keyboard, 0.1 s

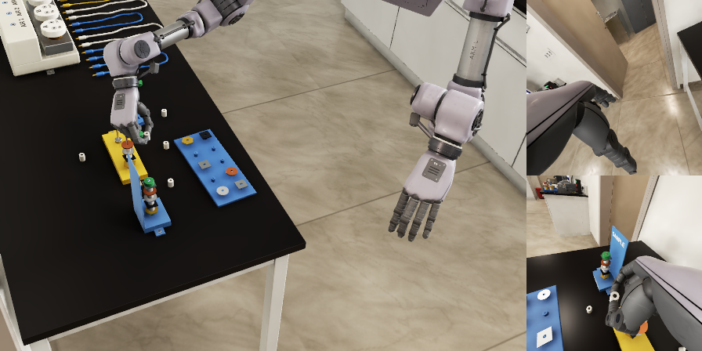R -238 1140 1276, 44 90 -5, -30 9 -95, 3, tips 15 32 108, 22 57 110, 5 45 65, -12 41 58, -27 39 52. L 349 969 897, 0 100 0, 55 0 84, 96, tips 15 12 123, 26 -105 124, 5 -106 125, -16 -106 122, -40 -102 103. Base. Camera 1285, 4 70 71, 100 -5 0

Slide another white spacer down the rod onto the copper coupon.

R> a15 r3 w6 x3
